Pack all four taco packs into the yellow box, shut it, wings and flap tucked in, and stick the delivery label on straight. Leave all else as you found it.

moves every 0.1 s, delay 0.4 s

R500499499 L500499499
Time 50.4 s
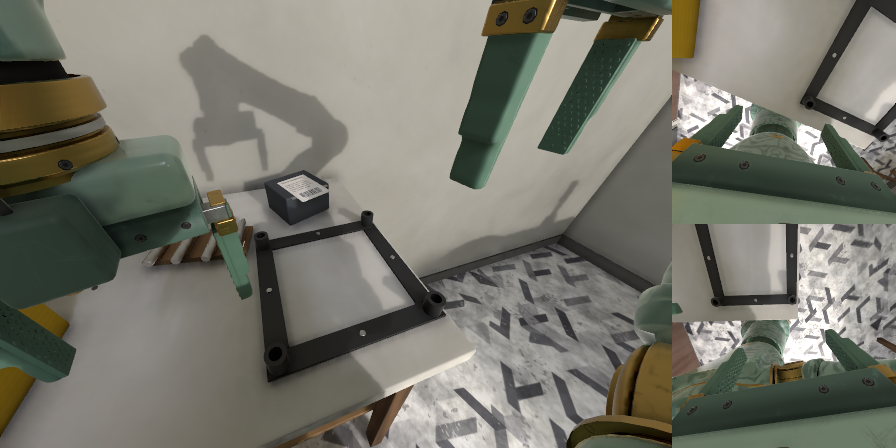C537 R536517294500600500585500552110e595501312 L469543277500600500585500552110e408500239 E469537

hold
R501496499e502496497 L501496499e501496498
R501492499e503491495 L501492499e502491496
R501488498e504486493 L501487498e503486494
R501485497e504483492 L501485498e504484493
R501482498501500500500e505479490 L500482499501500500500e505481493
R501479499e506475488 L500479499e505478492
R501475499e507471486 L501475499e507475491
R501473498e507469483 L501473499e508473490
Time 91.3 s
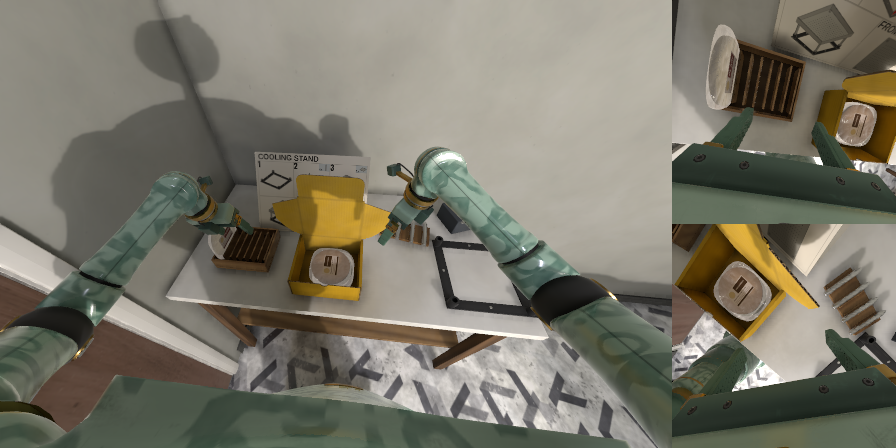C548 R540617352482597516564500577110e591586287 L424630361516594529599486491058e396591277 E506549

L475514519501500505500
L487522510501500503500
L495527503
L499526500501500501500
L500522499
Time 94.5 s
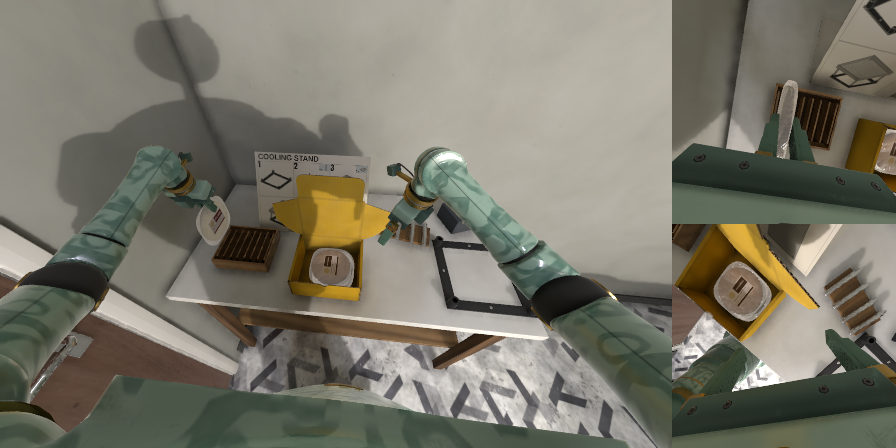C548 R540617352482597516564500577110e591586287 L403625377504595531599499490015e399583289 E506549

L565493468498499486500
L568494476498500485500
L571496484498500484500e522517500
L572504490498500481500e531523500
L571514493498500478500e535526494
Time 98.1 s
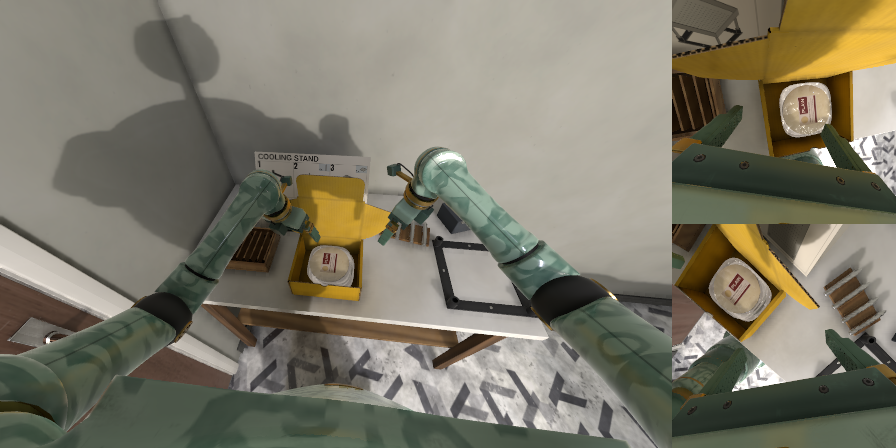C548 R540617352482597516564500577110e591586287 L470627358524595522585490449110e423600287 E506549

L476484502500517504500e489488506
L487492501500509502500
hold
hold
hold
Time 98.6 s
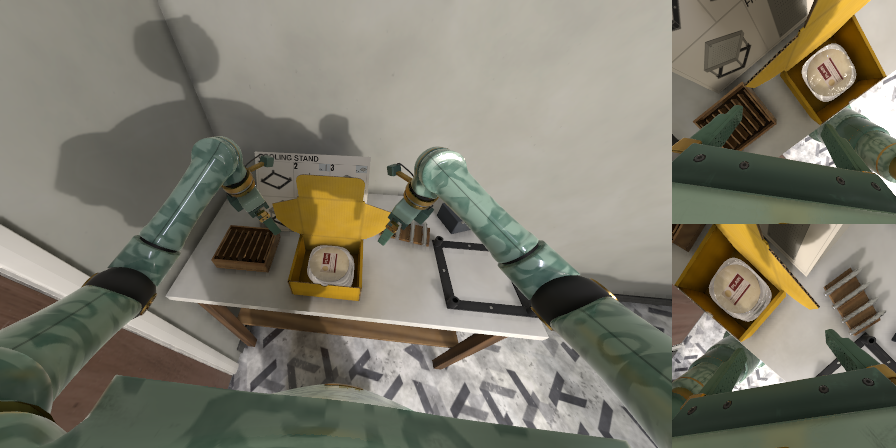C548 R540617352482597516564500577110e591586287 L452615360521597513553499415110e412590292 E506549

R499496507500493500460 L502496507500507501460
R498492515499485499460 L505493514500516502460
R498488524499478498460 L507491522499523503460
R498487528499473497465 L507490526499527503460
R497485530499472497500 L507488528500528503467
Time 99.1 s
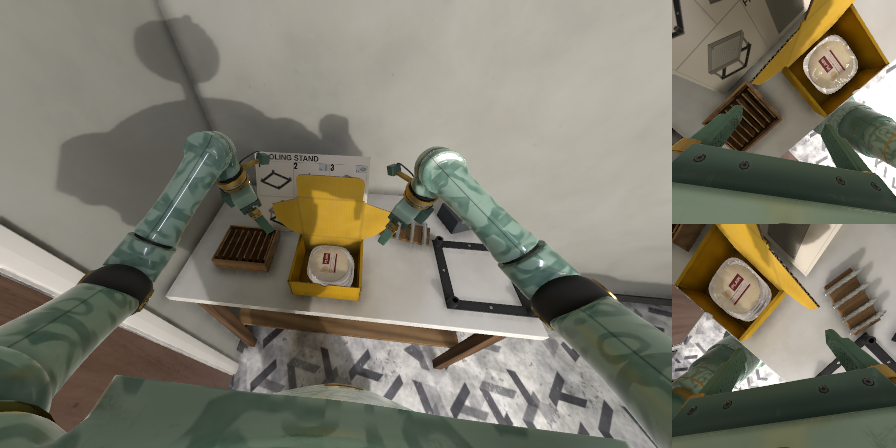C548 R540617352482597515564500577107e591585287 L450615360521597512550500413110e411590292 E506549

R497487527499473497500 L507490526500527503500
R496499520500480497500 L507501519500521503500
R495512512500487498500 L507513511500513502500
R495522506500494499500 L506522504501506501500
R495525502 L505526501
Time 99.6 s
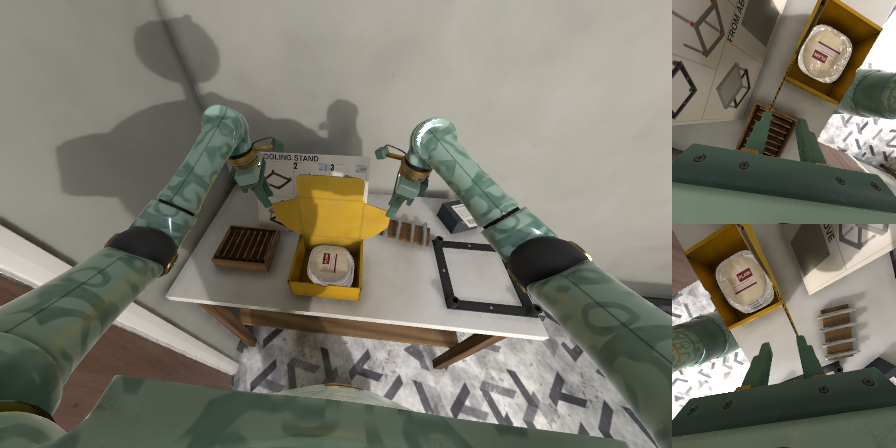C548 R538610366481598504521500598035e578572299 L454609374519598500503500400035e425577307 E506549

R496525500 L504525499
R497520500 L503520499
R498512500 L502512499
hold
hold
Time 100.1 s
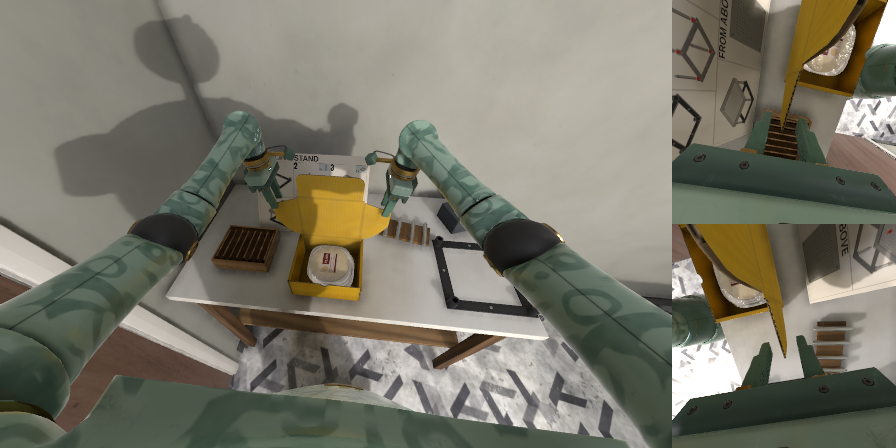C548 R536619370483598501509501600035e571571301 L457619377518598498491500400035e431577309 E506549

hold
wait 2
R500499499500500500465 L500500500500500500465
hold
hold
L500499499
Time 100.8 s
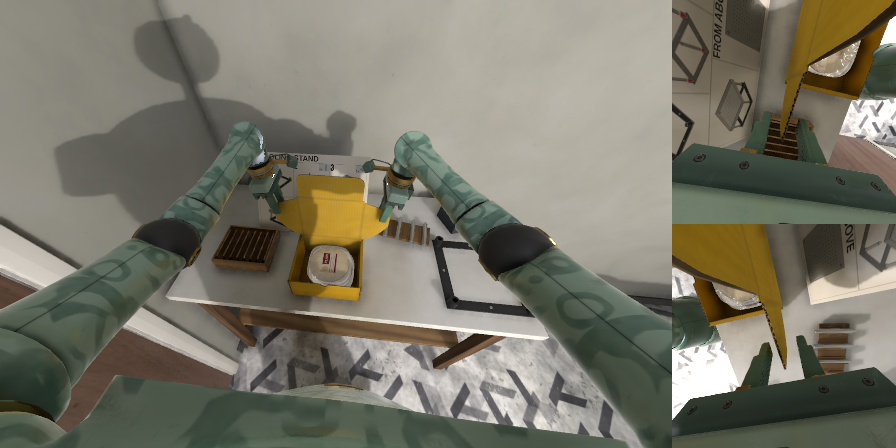C548 R535623370483598501509500600035e569572301 L457623377517598499491500400035e431579308 E506549

hold
hold
R500500498501505500500 L500499497500495500500
R499500493501514500500 L500499492500487500500
R497500488501523500500 L501499487500478500500e492518487
R495500485501529500500 L503499484500472500500
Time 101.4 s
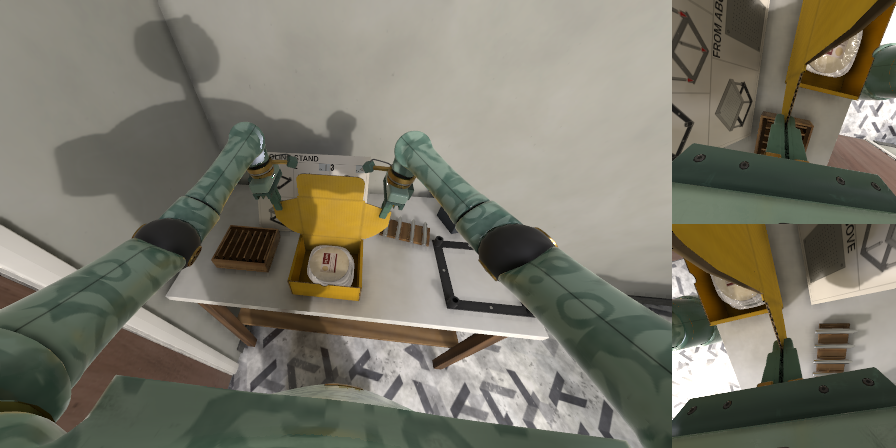C548 R535623370483598501509500600002e569572301 L457623377517598498491500400002e431578308 E506549

R493500484500531500500 L505499483500469500500
R491500485500532500500 L506499483500468500500
R489500486500533500500 L508499484499467500500
R487500487499533500500 L510499485499467500500
R486500488500532500500 L512499486499468500500
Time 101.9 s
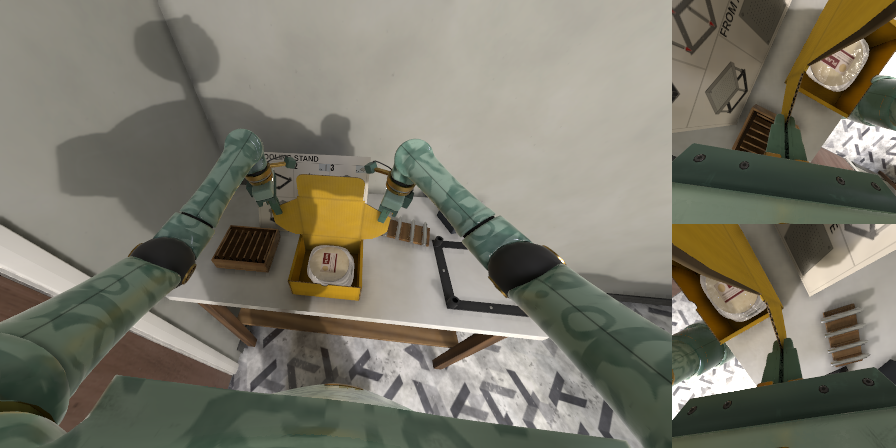C548 R534623365484598508542499591002e575579297 L458623372517598505525501403002e428585303 E506549

R484500490500532500500 L513499488500468500500e507510493
R483499491500532500500 L514499489500468500500e511509495
R482499493500532500500 L516498491500468500500e513507497
R482499496500531500500 L517498493500468500500e515504499
R481499498500531500500 L517498495500468500500e518503500
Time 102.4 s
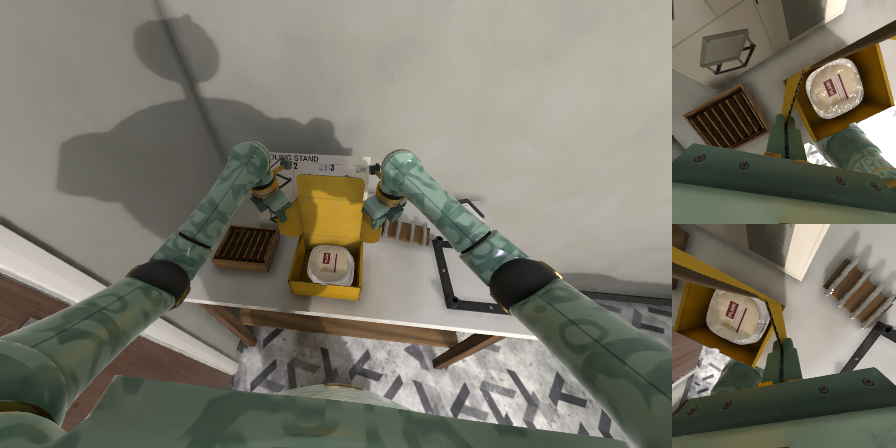C548 R528623359491598515585500553002e576584293 L462623364512598513574500433002e425592296 E506549

R483501497502527500500 L515500494502472499500
R486503493506521500500 L512502492506479498500
R490507489511513499500 L508505488511486498500
R493510484515506498500 L503508484515494498500
R496512482518501498500 L500511482517499498500
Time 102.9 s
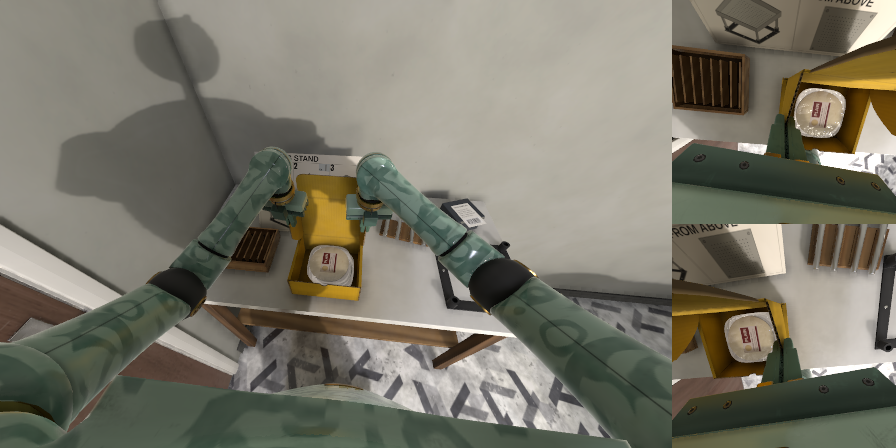C548 R519624356501598518600500493002e566585293 L471624360502598518599500489002e433597293 E506549

R497514482519499498500 L499513482518501498500
R497516483519499497500 L500514483518501498500
R497517483518500497500 L500515484517501498500
R497518484517500498500 L500516485517501498500
R498520485517499498500 L500517486518501498500
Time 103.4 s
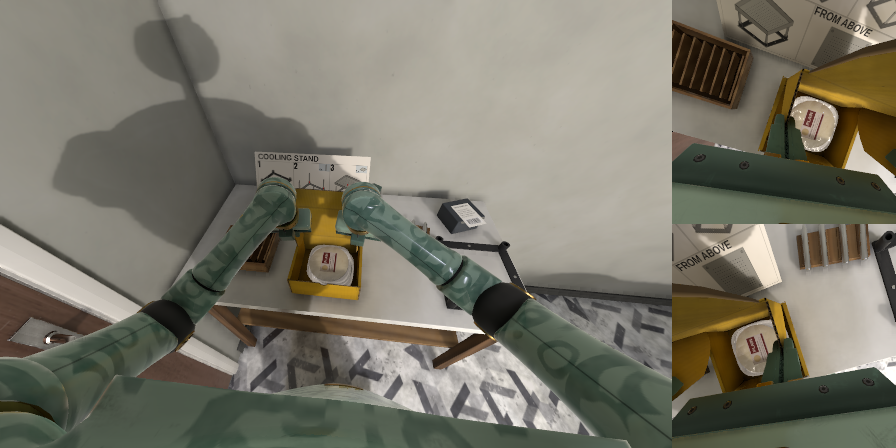C548 R517628350505591540598503480002e570593287 L472628354501591541600498502002e428604283 E506549

R498520487516499498500 L500517487517501498500
R498519488513499498500 L501516489515501498500
R498514491509500499500 L501511492510501499500
R499509494 L502505495
L502501498500502500500
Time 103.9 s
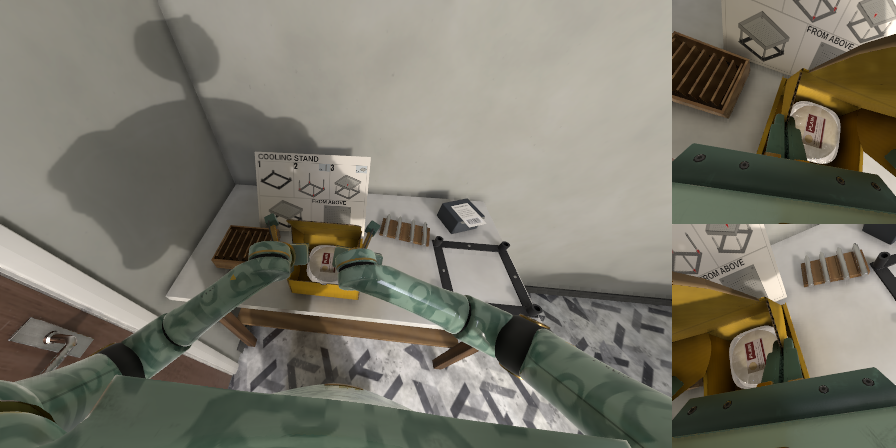C548 R516636343508571570598506482002e578601277 L471637347504572569600494501002e414608266 E506549

hold
hold
hold
L502500499499501500540
L502500499499501500540
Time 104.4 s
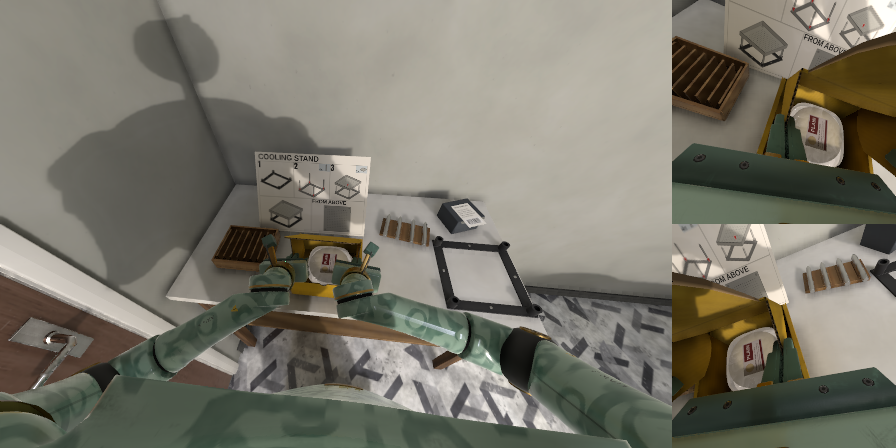C548 R516640341509562578598507483002e579604272 L471640344504562578600493500002e411609258 E506549

L502499499499502500540
L500500501499501500540
L499500501499500500540
L499500500500500500540
L500500500500500500528
hold
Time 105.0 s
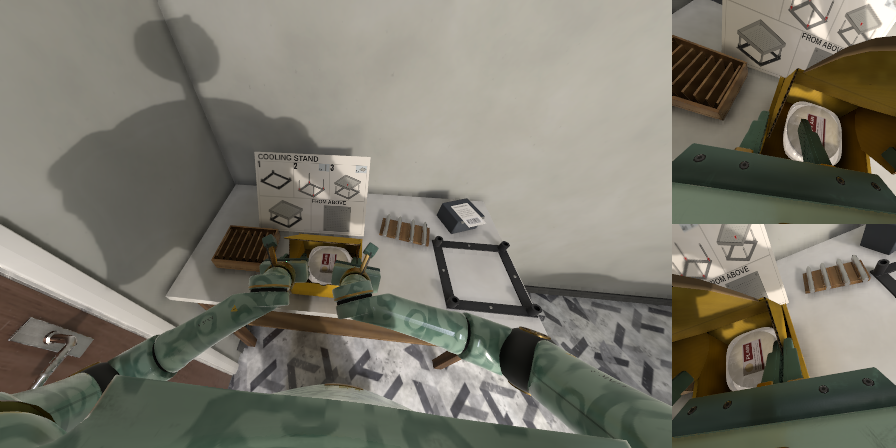C548 R516640341509561578598507483002e579604272 L471640344505563578600493499042e410609259 E506549

hold
hold
L499494493
L498485482
L488483476497499495500
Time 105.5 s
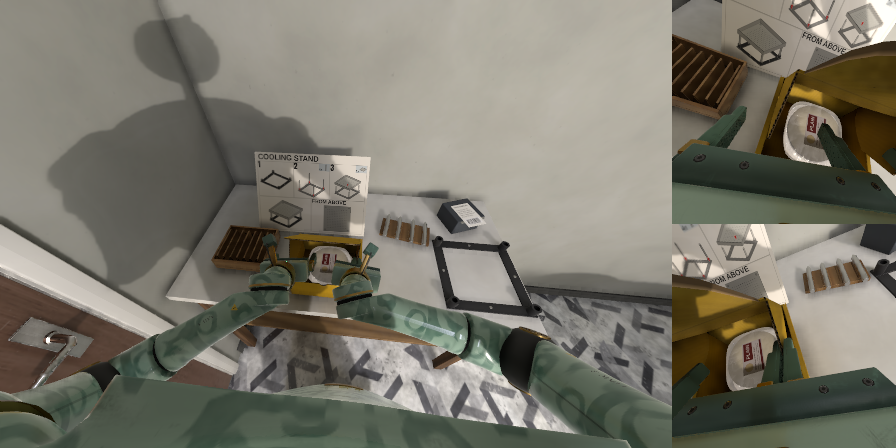C548 R516640341509561578598507483002e579604272 L471640344505563578600493499100e410609259 E506549

L470490477490497487500e461482485
L458499484483495478500e446467489
R498502499498500500500 L456506492479494471500e442456494
L467507500477494468500
R499502499 L485503506476493467500
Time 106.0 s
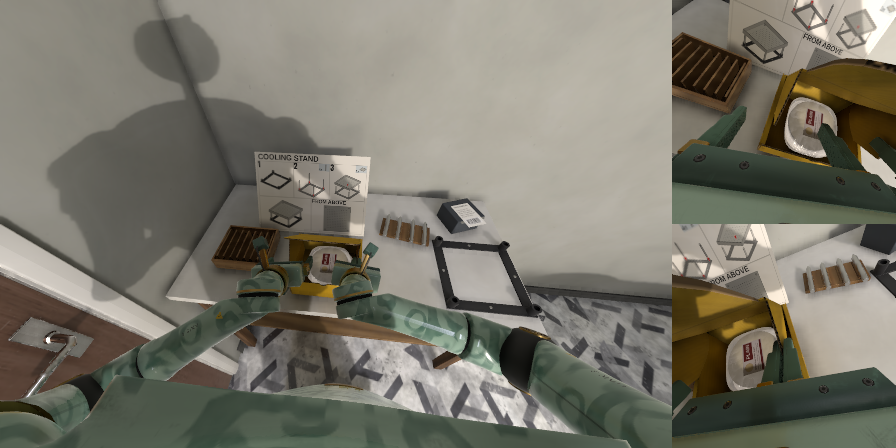C548 R516640341509561578598507483002e579604272 L466635336509567574599485502100e402606253 E506549

L500499510475492466500
L507497511475492466500
L509495512476493466500
L510494513476493466500e507504513
L510493514477493466500e514513510
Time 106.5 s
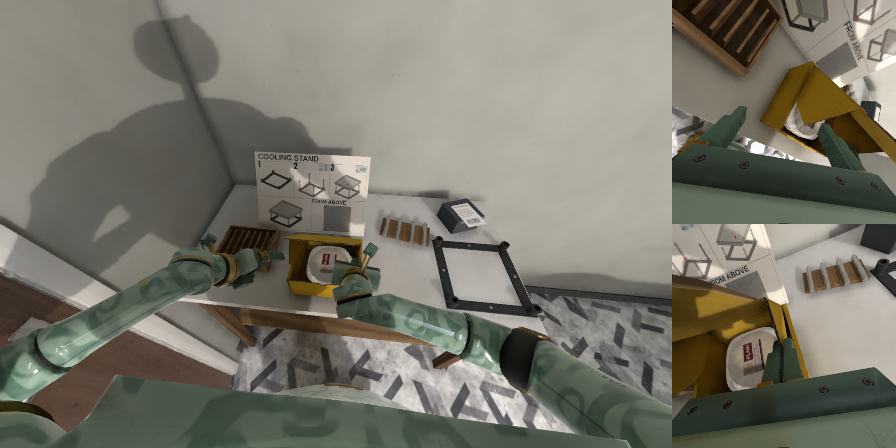C548 R516640341509561578598507483002e579604272 L454637335540576551579443524100e384590253 E506549

L510492514477493467500e519518509
L513494514480494471500
L520499513484495477500
L527505512490497486500
L533511510495498494500
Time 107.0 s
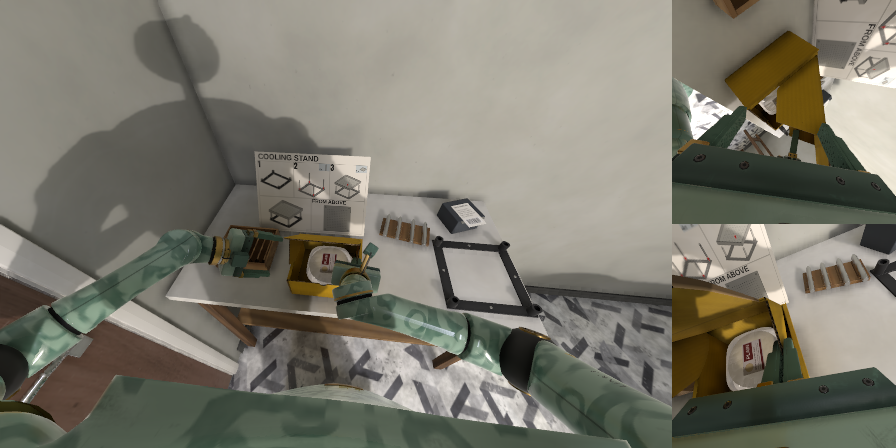C548 R516640341509561578598507483002e579604272 L458635342577557529532426560100e385589261 E506549

L533512508
L528511507
L518508505
L508504502
hold
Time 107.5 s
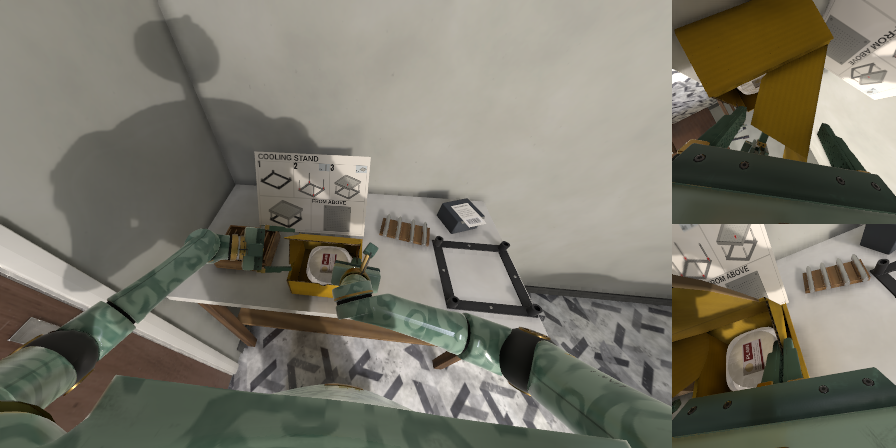C548 R516640341509562578598507483002e579604272 L472637349589538525506435576100e400599269 E506549

hold
R499502499498499500512 L500500500500500500479
L500499500
hold
hold
